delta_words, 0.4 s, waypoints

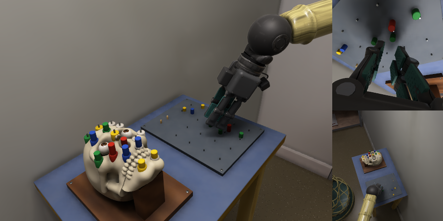R 116 360 518, -42 91 1, -2 0 -100, 23. Camera 414, -3 54 84, 100 5 0

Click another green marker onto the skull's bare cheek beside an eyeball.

R right 1 down 21 near 1
